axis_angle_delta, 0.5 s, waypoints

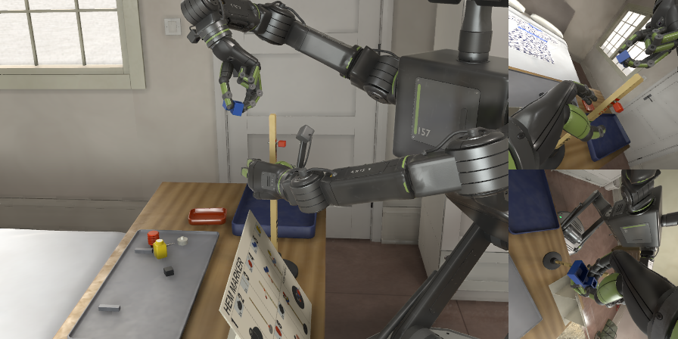R 433 -262 394, 35 37 -86, -93 27 -26, 15, tips 15 30 124, 23 61 125, 6 60 125, -10 43 56, -22 42 51. L 404 -178 268, -70 -68 -24, -69 72 -1, 53, tips 15 -12 124, 24 -80 126, 6 -81 125, -10 -40 66, -22 -39 60. Base. Camera 1097 786 712, -52 -78 -35, -83 56 -3

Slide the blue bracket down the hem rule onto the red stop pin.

right position: -3.2 7.2 3.6; rotation: 0.31 0.34 -0.89 32.2; gripper: 0.1; thumb: 0.1 1.1 -0.3; index: -0.1 -0.5 -0.2; middle: -0.1 -0.6 -0.3; ring: 0.0 0.0 0.0; little: 0.1 0.0 0.0
left gripper: 5.4; thumb: 0.0 0.0 0.0; index: 0.0 0.0 0.0; middle: 0.1 0.0 0.0; ring: 0.0 0.0 0.0; little: 0.1 0.0 0.0
base: 0.0 0.0 0.0
